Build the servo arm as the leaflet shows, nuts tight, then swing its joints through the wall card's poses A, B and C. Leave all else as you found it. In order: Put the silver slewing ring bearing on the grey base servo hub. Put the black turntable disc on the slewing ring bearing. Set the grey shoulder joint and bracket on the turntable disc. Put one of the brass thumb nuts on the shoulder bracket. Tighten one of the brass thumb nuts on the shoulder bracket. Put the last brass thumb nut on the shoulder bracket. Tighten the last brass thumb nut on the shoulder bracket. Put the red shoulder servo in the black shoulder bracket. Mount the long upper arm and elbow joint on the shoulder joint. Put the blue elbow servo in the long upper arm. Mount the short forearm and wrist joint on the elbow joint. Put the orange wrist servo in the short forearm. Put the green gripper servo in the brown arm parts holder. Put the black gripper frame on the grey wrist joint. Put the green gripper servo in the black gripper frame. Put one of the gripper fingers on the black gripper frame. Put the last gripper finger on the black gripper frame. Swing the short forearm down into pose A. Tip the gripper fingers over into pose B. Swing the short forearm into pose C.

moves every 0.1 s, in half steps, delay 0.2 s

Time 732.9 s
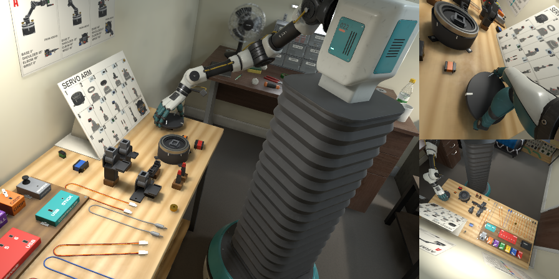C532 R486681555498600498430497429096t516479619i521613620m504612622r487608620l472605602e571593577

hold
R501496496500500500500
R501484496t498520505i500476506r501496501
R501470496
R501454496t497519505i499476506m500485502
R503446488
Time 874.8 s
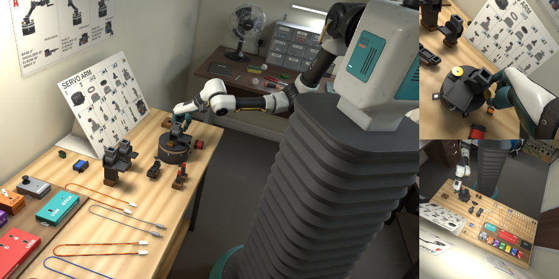C532 R498662512499600503402498519002t503534624i528557626m507545569r490542562l479540556e602611516

Rt511508498
Rt512509497i494490495
Rt512510497i494490496
Rt512511497
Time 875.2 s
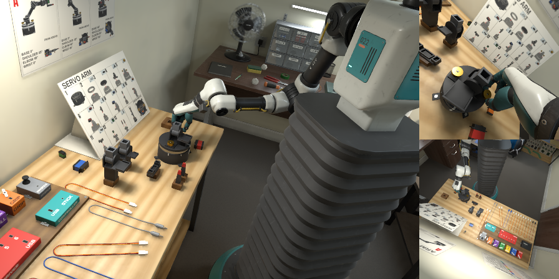C532 R498662512499600503402498519006t506531624i524559626m507545569r490542562l479540556e602611516

Rt511512497i496488496
hold
Rt503498500i497501500
Rt502495500i499504500
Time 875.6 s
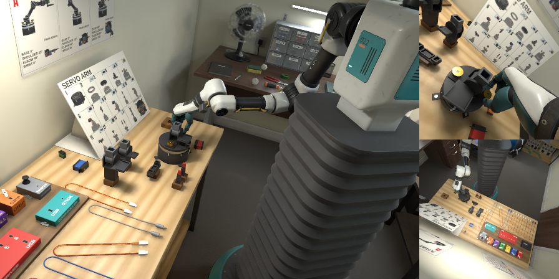C532 R498662512499600503402498519010t513529625i517562626m507545569r490542562l479540556e602611516

Rt500495500i501504500
Rt495498499i505502499
Rt489502500i511499500
Rt486506500i513495500
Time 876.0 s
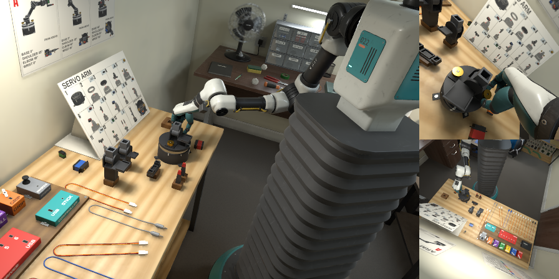C532 R498662512499600503402498519016t515524625i516566626m507545569r490542562l479540556e602611516

Rt489507500i510493500
Rt497508500i503492499
Rt505511499i496489498
Rt509513498i493487496
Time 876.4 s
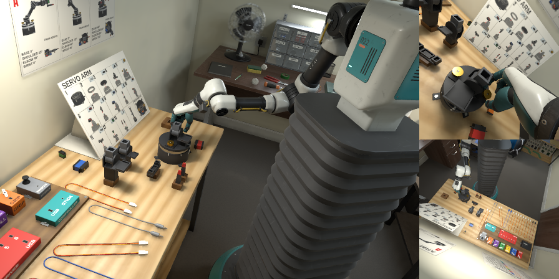C532 R498662512499600503402498519006t501531625i530560626m507545569r490542562l479540556e602611516

Rt511508499i494490497
hold
Rt511507499i495491497
Rt511508498i494491496
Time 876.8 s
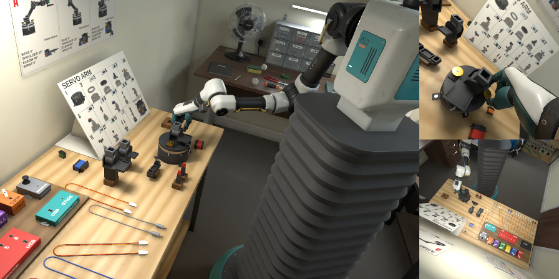C532 R498662512499600503402498519003t503534624i527557626m507545569r490542562l479540556e602611516

Rt512509497
Rt512510497i494490496
Rt512511497
Ri496488496
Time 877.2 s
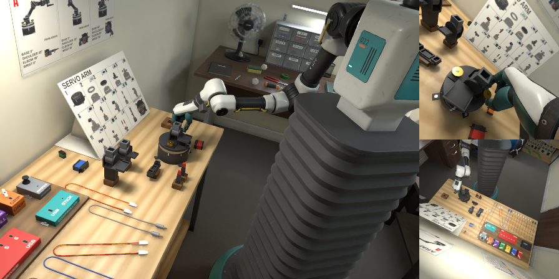C532 R498662512499600503402498519008t508530624i522560626m507545569r490542562l479540556e602611516

Rt509513496i497487496
Rt504499499i496500499
Rt503496499i498503499
Rt501495500i500504500
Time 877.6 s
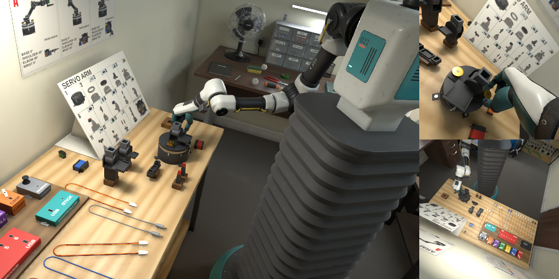C532 R498662512499600503402498519011t515528625i515563627m507545569r490542562l479540556e602611516

Rt497497500i503503500
Rt491500500i509500500
Rt487504500i513496500
Rt487507500i512494500
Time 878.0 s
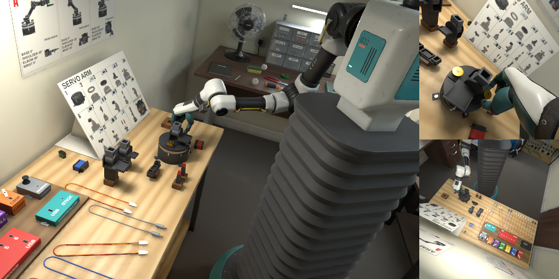C532 R498662512499600503402498519017t514524624i517566626m507545569r490542562l479540556e602611516

Rt494508500i506493499
Rt502510499i499490498
Rt509512499i494487497
Rt509512499i493487497
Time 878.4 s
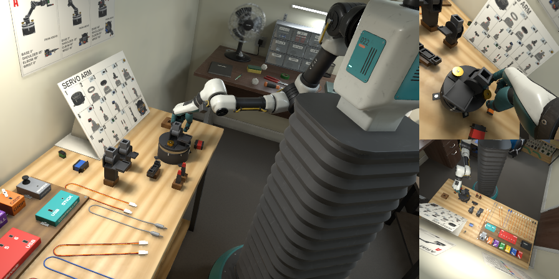C532 R498662512499600503402498519004t502533624i530558625m507545569r490542562l479540556e602611516

Rt510508499i494491497
Rt511508499
Ri495491496
Rt512508498i494491496
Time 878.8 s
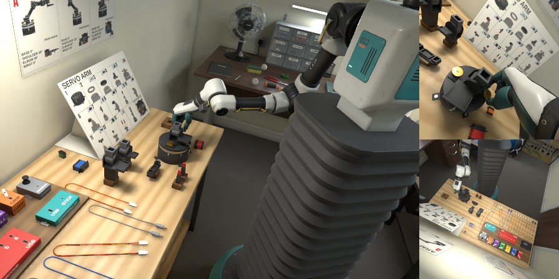C532 R498662512499600503402498519003t503533625i527557626m507545569r490542562l479540556e602611516

Rt513509497i494490496
Ri494489495
Rt511512496i495488495
Rt510513496
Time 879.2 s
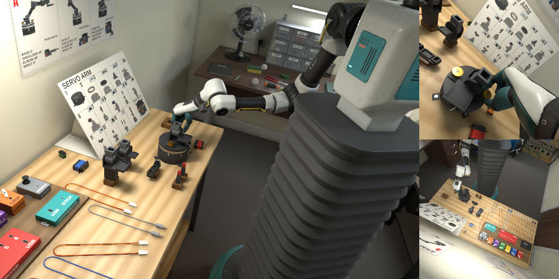C532 R498662512499600503402498519008t508530625i522561627m507545569r490542562l479540556e602611516

Ri499487496
Rt503498500i499502500
Rt501495500i499504500
Rt499495500i501504500
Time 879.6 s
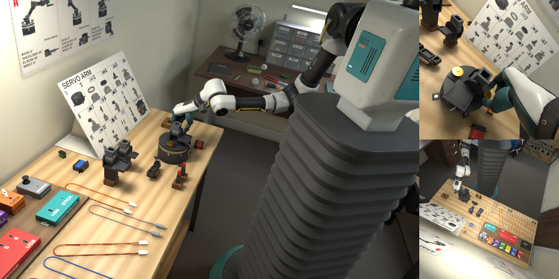C532 R498662512499600503402498519011t515528625i515563626m507545569r490542562l479540556e602611516

Rt494498500i507501500
Rt488502500i512498500
Rt486506500i513494500
Rt490508500i508493500
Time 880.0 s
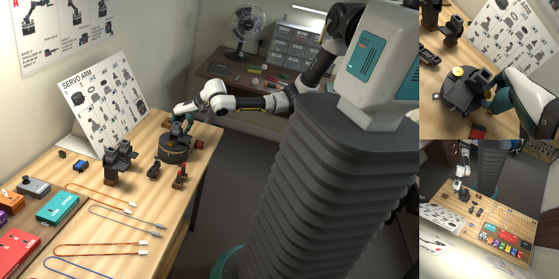C532 R498662512499600503402498519016t512524625i520566626m507545569r490542562l479540556e602611516

Rt499509500i501491499
Rt506512499i495488497
Rt510512498i493487496
Rt511508499i495490497
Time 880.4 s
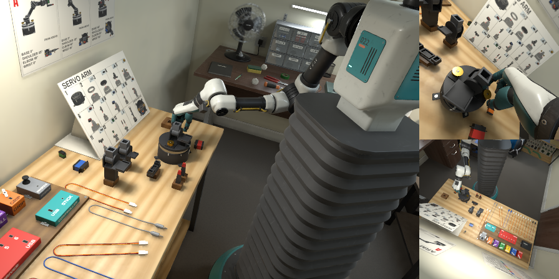C532 R498662512499600503402498519003t502533625i529557626m507545569r490542562l479540556e602611516

Ri495491497
Rt511508498i495491496
Rt512508498i494491496
Rt512509497i494490495
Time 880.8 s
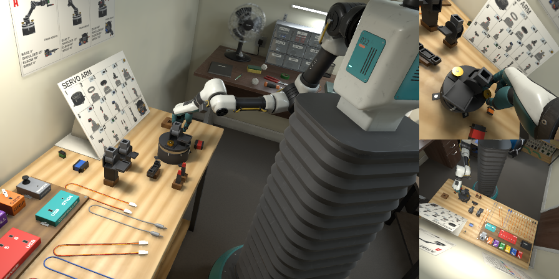C532 R498662512499600503402498519003t504533625i527557626m507545569r490542562l479540556e602611516

Rt512510497i494490496
Rt512511497i495489496
Ri496488496
Rt509513496i497487496
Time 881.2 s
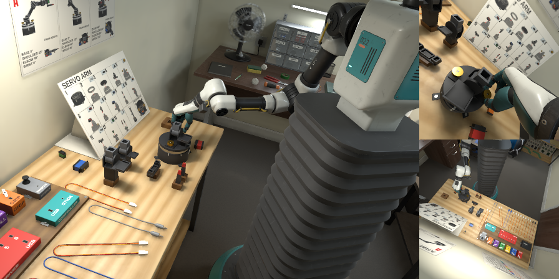C532 R498662512499600503402498519008t509530625i521561626m507545569r490542562l479540556e602611516

Rt504499499i497501499
Rt502496499i498504499
Rt501495500
Rt496497500i504502500
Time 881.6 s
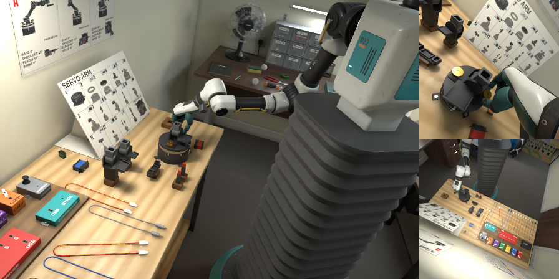C532 R498662512499600503402498519012t515528624i516563626m507545569r490542562l479540556e602611516

Rt490500500i510499500
Rt486505500i513496500
Rt488507500i512494500
Rt495508500i504492500
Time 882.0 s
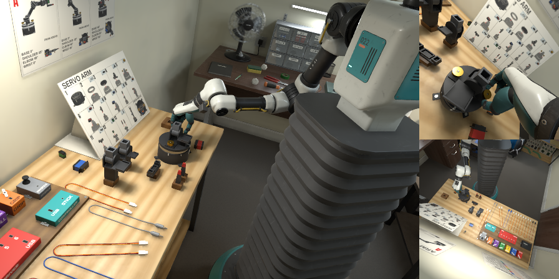C532 R498662512499600503402498519014t506525624i525564626m507545569r490542562l479540556e602611516

Rt504511499i498490498
Rt509513499i493486497
Rt511508499i494490497
hold
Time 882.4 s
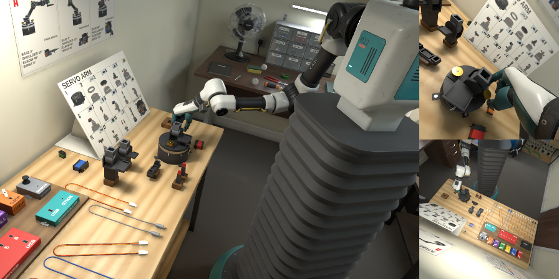C532 R498662512499600503402498519002t503534624i529557626m507545569r490542562l479540556e602611516

Rt511507499i495491496
Rt511508498i494491496
Rt512509498i494491496
Rt512509497i494490496
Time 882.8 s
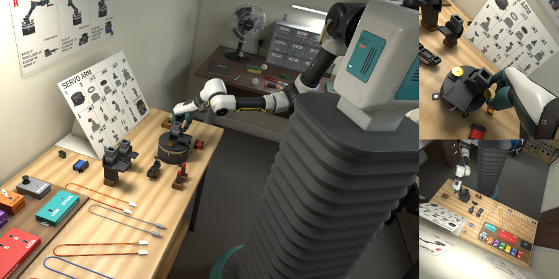C532 R498662512499600503402498519004t505532624i526558626m507545569r490542562l479540556e602611516

Rt512511497i495489496
Rt511512496i495488495
Rt510513496
Rt505500500i497500500
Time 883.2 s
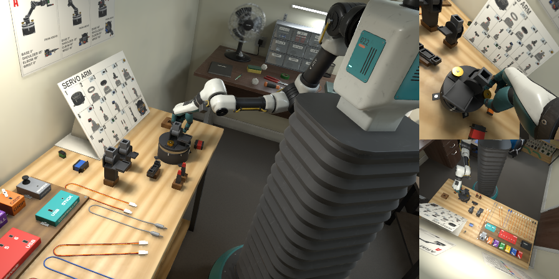C532 R498662512499600503402498519009t511529625i519562626m507545569r490542562l479540556e602611516

Rt503497500i499502500
Rt501495500i499504500
Rt499496499i502503499
Rt492499500i507501500
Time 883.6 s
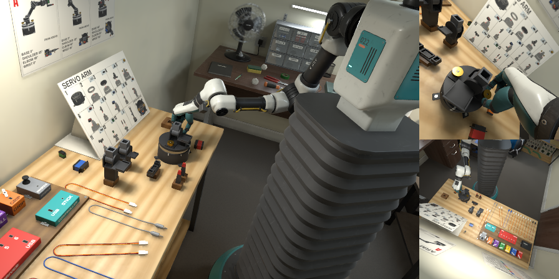C532 R498662512499600503402498519013t515527625i516564627m507545569r490542562l479540556e602611516

Rt487503500i512497500
Rt486507500i513494500
Rt492508500i507493499
Rt501510500i500491499
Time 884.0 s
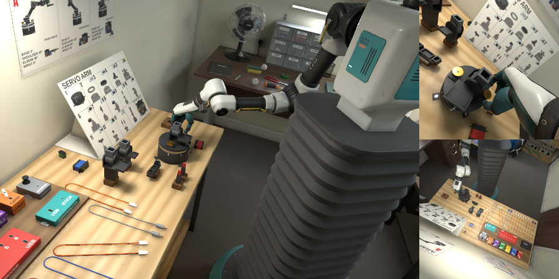C532 R498662512499600503402498519014t505526624i525564626m507545569r490542562l479540556e602611516

Rt508512499i495488497
Rt510512498i493487496
Rt510507499i494490497
Rt511507499i495491497
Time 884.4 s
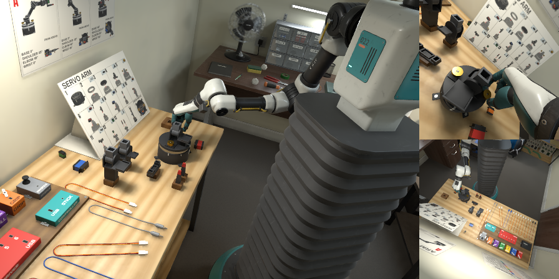C532 R498662512499600503402498519002t503534625i529557626m507545569r490542562l479540556e602611516

Ri495491496
Rt512508498i495491496
Rt512509497i494490496
Rt512510497i494490496
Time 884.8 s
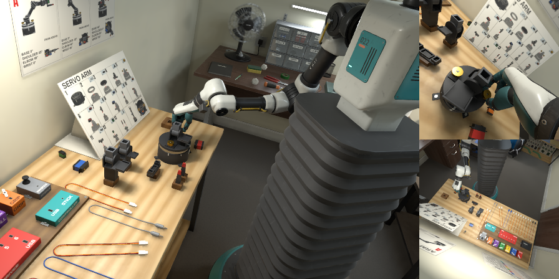C532 R498662512499600503402498519005t505532625i525559626m507545569r490542562l479540556e602611516

Rt512511497i495489496
Ri496488496
Rt509513496
Rt504498499i498501499
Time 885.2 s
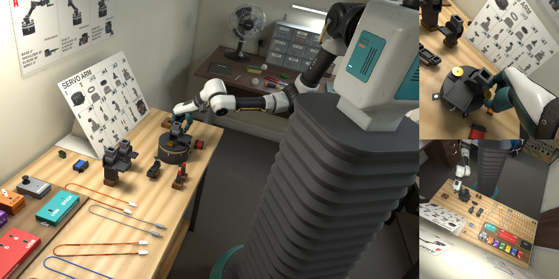C532 R498662512499600503402498519010t512529625i518562626m507545569r490542562l479540556e602611516

Rt502495499i499504499
Rt500495500i500504500
Rt495498500i505502500
Rt489502500i511499500
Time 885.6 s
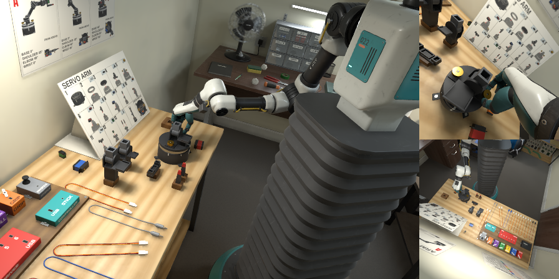C532 R498662512499600503402498519015t516525624i515565626m507545569r490542562l479540556e602611516

Rt486506500i513495500
Rt489507500i510493500
Rt497508500i503492499
Rt505511500i496489498
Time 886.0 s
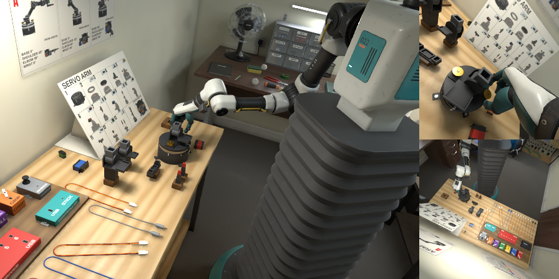C532 R498662512499600503402498519012t503527624i528563626m507545569r490542562l479540556e602611516

Rt509513498i493487496
Rt510508499i494490497
Rt511507499
Ri495491497
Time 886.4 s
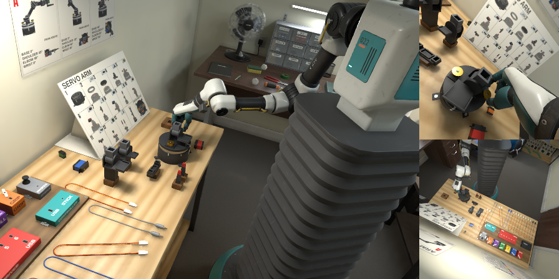C532 R498662512499600503402498519002t503534624i528557626m507545569r490542562l479540556e602611516

Rt511508498i494491496
Rt512509498
Rt512510497i494490496
Rt512511497i495489496
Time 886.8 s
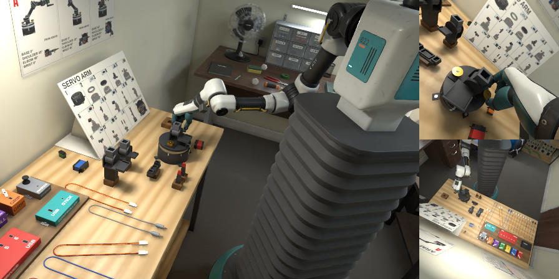C532 R498662512499600503402498519006t506531625i523560626m507545569r490542562l479540556e602611516

Rt512512496i496488496
Ri498487496
Rt504499499i497500499
Rt502496500i498503500
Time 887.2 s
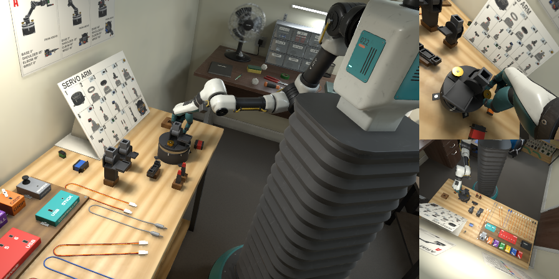C532 R498662512499600503402498519010t514529625i517562627m507545569r490542562l479540556e602611516

Rt500495500i499504500
Rt497497500i503503500
Rt491500500i509500500
Rt487504500i513496500
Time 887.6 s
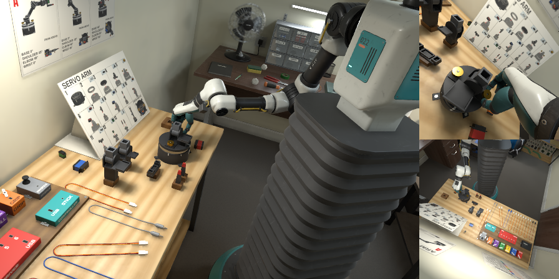C532 R498662512499600503402498519016t516525624i515565626m507545569r490542562l479540556e602611516

Rt487507500i512494500
Rt493508500i506493499
Rt502510499i499490498
Rt509512499i494487497
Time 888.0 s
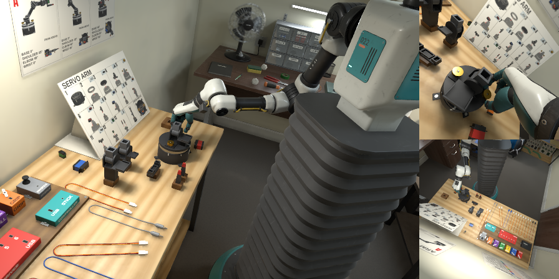C532 R498662512499600503402498519010t501529625i530561627m507545569r490542562l479540556e602611516

Rt510512498i494487496
Rt510507499i494491497
Rt510507499
Rt511507498i493491496
